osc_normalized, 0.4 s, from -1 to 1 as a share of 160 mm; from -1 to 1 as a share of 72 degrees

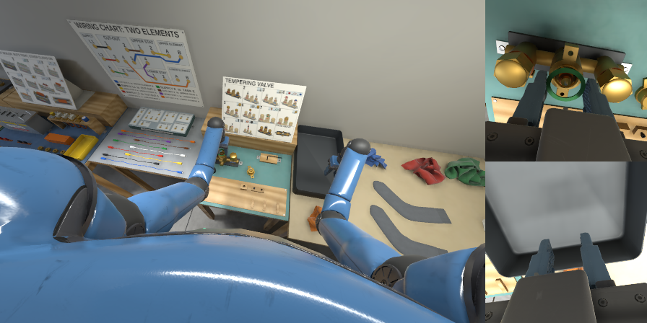R 530 -360 141, 0 0 -100, 0 -100 0, 36. L 580 228 96, 0 0 -100, -1 -100 0, 47. Base. Head 11 60. Camera 96 13 882, 49 9 -87, 19 -98 0

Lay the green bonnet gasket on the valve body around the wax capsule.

[0.000, 0.000, 0.000, 0.000, 0.000, 0.000, 0.24, 0.002, 0.000, -0.112, 0.000, 0.000, 0.000, 0.05, 0.000, 0.000, 0.000, 0.000, 0.000]
